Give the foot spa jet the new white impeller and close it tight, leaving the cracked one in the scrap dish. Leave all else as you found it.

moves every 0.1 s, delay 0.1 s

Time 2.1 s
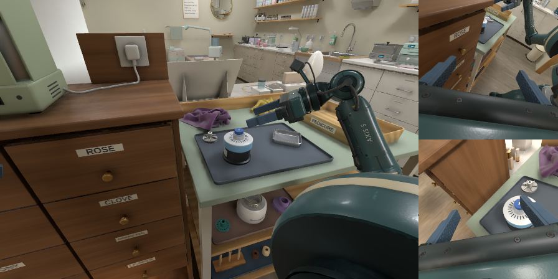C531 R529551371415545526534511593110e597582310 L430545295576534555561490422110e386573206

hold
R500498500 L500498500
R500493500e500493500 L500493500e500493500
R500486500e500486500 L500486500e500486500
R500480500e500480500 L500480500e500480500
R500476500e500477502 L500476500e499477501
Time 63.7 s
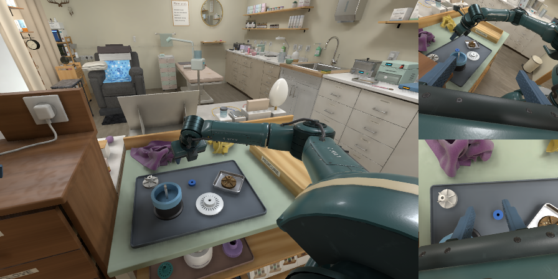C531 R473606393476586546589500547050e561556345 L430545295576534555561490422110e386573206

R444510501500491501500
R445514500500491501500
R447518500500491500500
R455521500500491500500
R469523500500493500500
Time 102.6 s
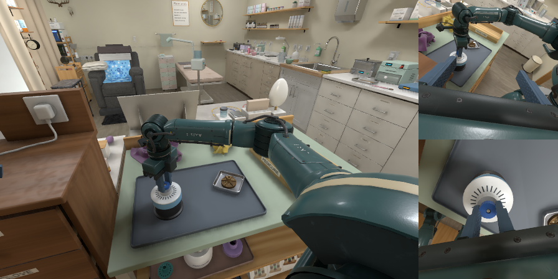C531 R464610362499600500550500587027e539555348 L430545295576534555561490422110e386573206

R500500500500558499500
R500500500500558499500
R500500500500558499500
R501500500500558499500
R501500500500558499500e499500500
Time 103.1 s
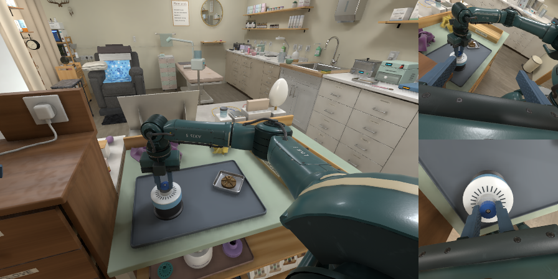C531 R464610361499600500600501501027e538557348 L430545295576534555561490422110e386573206

R501500500500558499500
R501500500500558499500
R501500500500558499500
R501500500499558499500
R501500500499554499500
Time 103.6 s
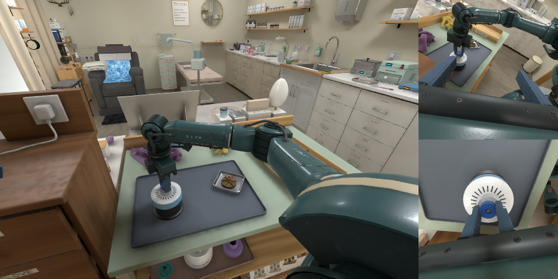C531 R464610361499600501551501414027e539558347 L430545295576534555561490422110e386573206

R501500500499535499500
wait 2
R501500500499500499500
hold
R501500500499500499512
hold
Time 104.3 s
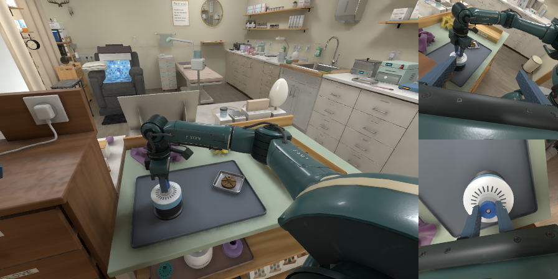C531 R464610362499600500512501401027e538559347 L430545295576534555561490422110e386573206

hold
hold
R499500500500496500500
R499500500500477500500
R500500500500456501500
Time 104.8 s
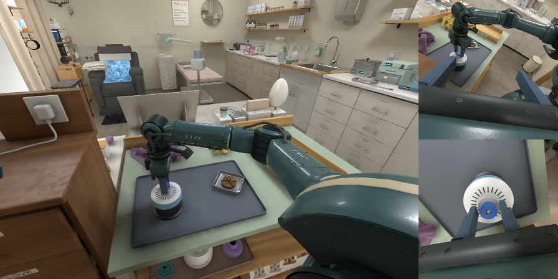C531 R464610362500600500514500401039e538559347 L430545295576534555561490422110e386573206

R500500500500444501500
R500500500500442500500
R499500500500442500500
R499500500499442500500
R500500500499442500500
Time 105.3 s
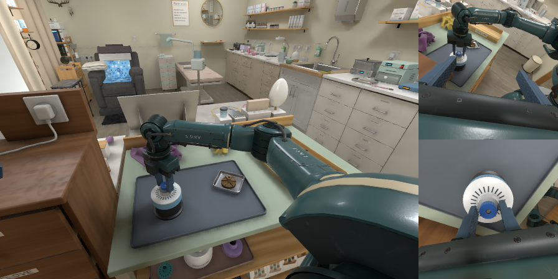C531 R464610362500600500587500452039e538558348 L430545295576534555561490422110e386573206

R500500500500442501500
R500499500500443501500
R501499500500443501500e501492502
R500500500500442500500
R500500500500442500500
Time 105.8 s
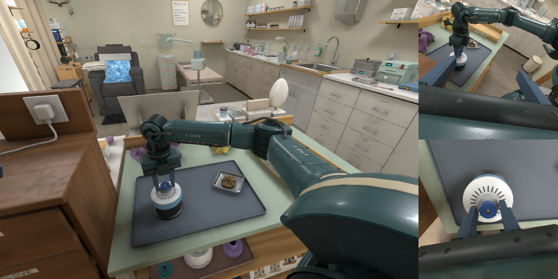C531 R464610361500600500586500551039e538555348 L430545295576534555561490422110e386573206

R499500500499442500500
R500500500499442500500
R500500500500442501500
R500500500500442501500
R500500500500442500500
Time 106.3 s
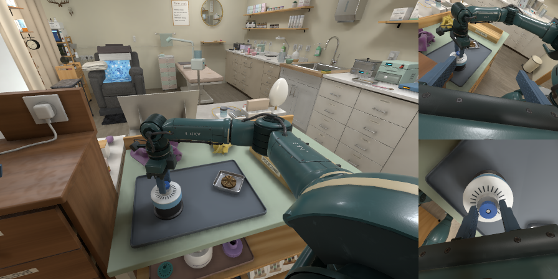C531 R464610361500600500499500600039e538554348 L430545295576534555561490422110e386573206

R500500500499443500500
R500500500499443500500
R500500500499442501500
R500500500500442501500
R500500500500442500500
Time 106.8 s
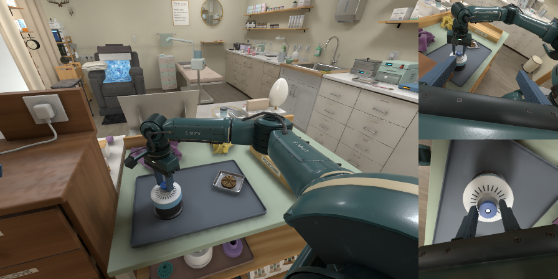C531 R464610362500600500413500550039e538553348 L430545295576534555561490422110e386573206

R500500500500442500500
R499500500499442500500
R500500500499442500500
R500500500500446501500
R500500500500466501500
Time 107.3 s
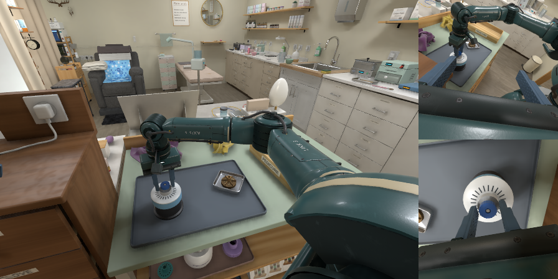C531 R464610362500600500413500450039e538552348 L430545295576534555561490422110e386573206

R500500500500487500500
R500500500
R500500500500500500461
hold
hold
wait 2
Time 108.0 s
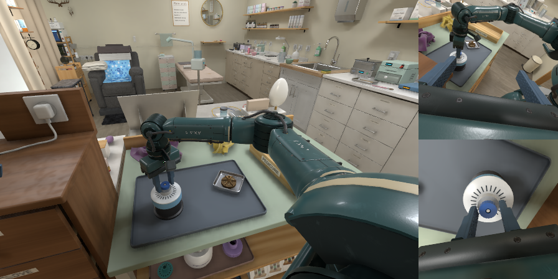C531 R464610362500600500433500426039e538552349 L430545295576534555561490422110e386573206

hold
hold
hold
hold
hold
R500500500500523499500e499497500
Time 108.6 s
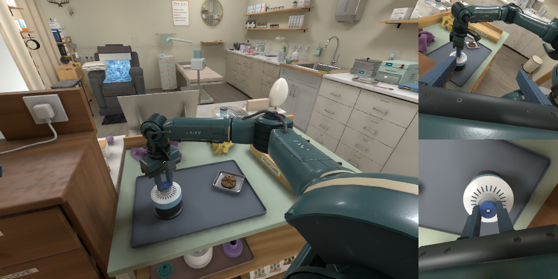C531 R464610362500600500432500426027e538552349 L430545295576534555561490422110e386573206

R500500500500546499500
R500500500501557499500
R500500500501558499500
R500500500500558499500
R500500500500558499500
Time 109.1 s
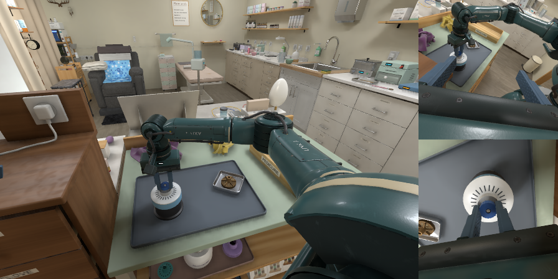C531 R464610362499600500400499490027e538552348 L430545295576534555561490422110e386573206

R500500500500558499500
R500500500500558499500
R500500500500558499500
R500500500500558499500
R500500500500557499500
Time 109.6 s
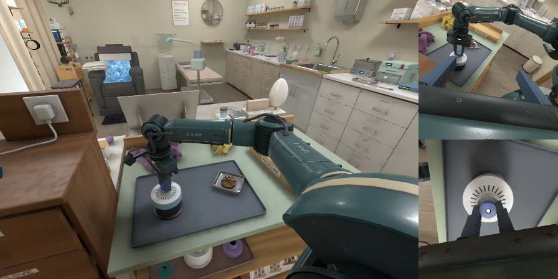C531 R464610362499600500442499581027e539554348 L430545295576534555561490422110e386573206

R499500500499557499500e498500500
R499500500499558499500
R500500500500558499500
R500500500500558499500
R500500501499558499500
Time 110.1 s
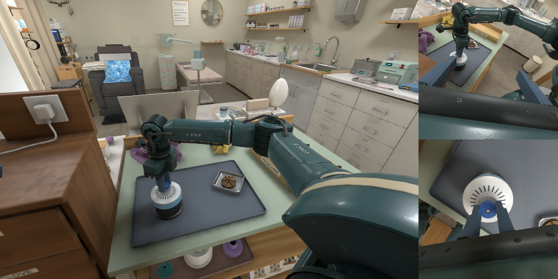C531 R464610361499600501540500592027e539555348 L430545295576534555561490422110e386573206

R500500501500558499500
R500500501500558499500
R500500501500558499500
R500500501500558499500
R500500501500558499500e499500500
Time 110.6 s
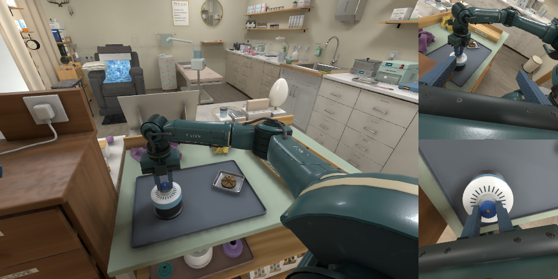C531 R464610361500600500599500511027e538557348 L430545295576534555561490422110e386573206

R500500501500558499500
R500500501500558499500
R500500501500558499500
R500500501500558499500
R500500501500554499500
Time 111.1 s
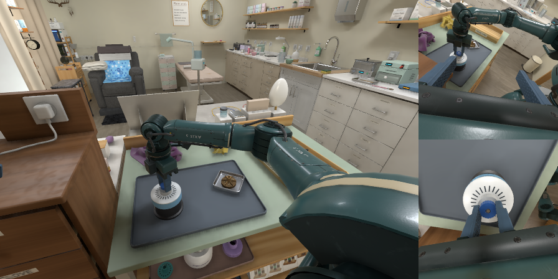C531 R464610361499600500560501420027e538558348 L430545295576534555561490422110e386573206

R501500501500535499500
R501500500500514499500
hold
hold
R500500501500500499512
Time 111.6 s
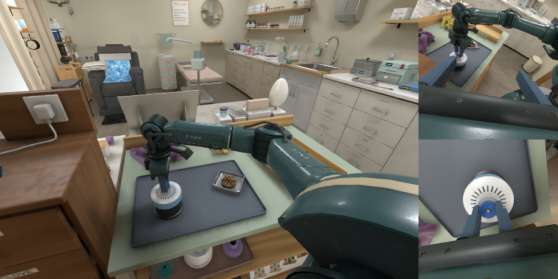C531 R464610361499600500512500401027e538559347 L430545295576534555561490422110e386573206

hold
hold
hold
R500500499500496500500
R500500499499477500500
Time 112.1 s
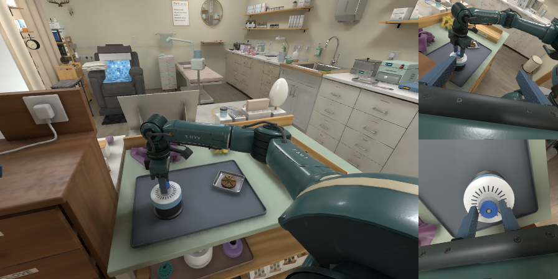C531 R464610362500600500512500401039e538559347 L430545295576534555561490422110e386573206

R501500500499456500500
R500500500500445500500
R500500500500442501500
R500500500500442501500
R500500500500442500500
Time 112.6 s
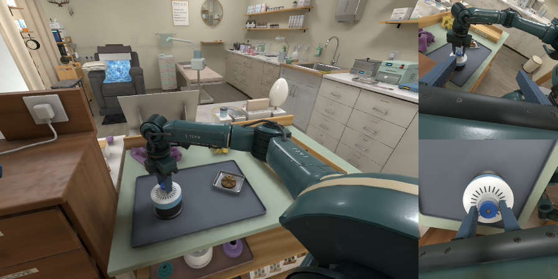C531 R464610361500600500575500434039e538558348 L430545295576534555561490422110e386573206

R500500500500442500500
R500500500499442500500
R500500500499443501500
R500500500500443501500e501494501
R500500500500442501500
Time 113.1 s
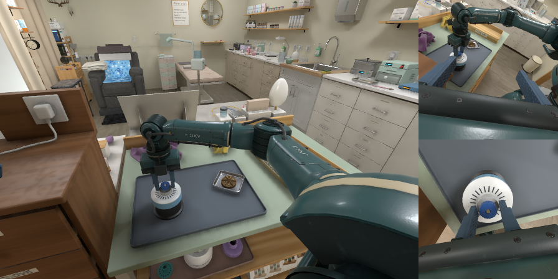C531 R464610361500600500595500532039e538556348 L430545295576534555561490422110e386573206

R500500500500442500500
R500500500500442500500
R500500500500442501500
R500500500499443501500
R500500500499443500500
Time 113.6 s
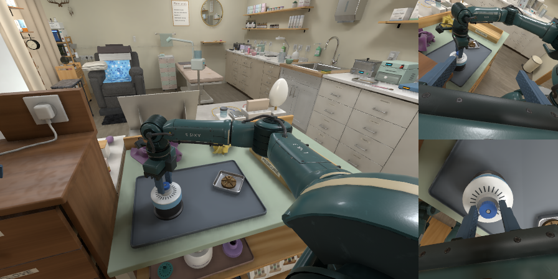C531 R464610362500600500520500598039e538555348 L430545295576534555561490422110e386573206

R500500500500442500500
R500500500500442500500
R500500500500442501500
R500500500500442501500
R500500500500443500500
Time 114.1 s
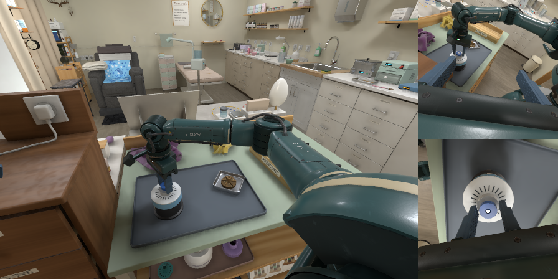C531 R464611361500600500426500567039e538554348 L430545295576534555561490422110e386573206

R500500500500443500500
R500500500499442500500
R500500500499442500500
R500500500500442500500
R500500500500446500500
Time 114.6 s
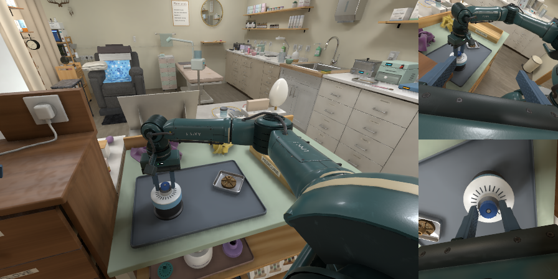C531 R464611362500600500405500470039e538553348 L430545295576534555561490422110e386573206

R500500500500466500500
R500500500500487500500
hold
R500500500500500500461
hold
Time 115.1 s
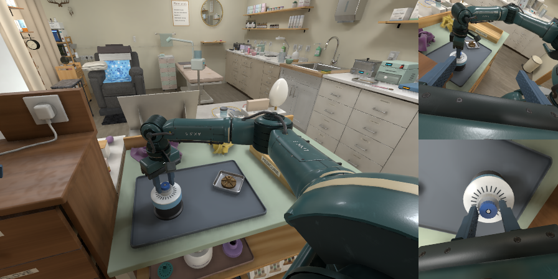C531 R464611362500600500432500427039e538552348 L430545295576534555561490422110e386573206

hold
hold
hold
hold
R500500500500522500500e501498500
R500500500500544500500
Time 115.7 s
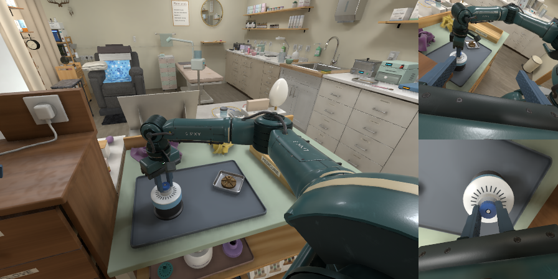C531 R464611362500600500432500427027e538552348 L430545295576534555561490422110e386573206

R500500500500554500500
R500500500500555500500
R500500500500556499500
R500500500500555499500
R500500500500555499500
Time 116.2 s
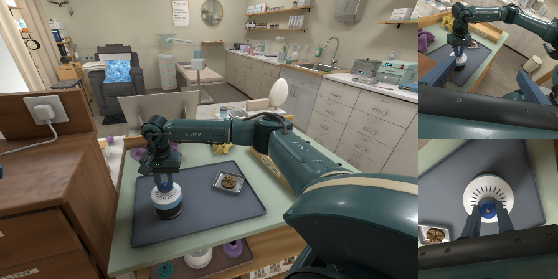C531 R464611362500600500400500508027e538553348 L430545295576534555561490422110e386573206

R500500500500555499500
R500500500500555499500e500500500
R500500500500555499500
R500500500500555499500
R500500500500556499500
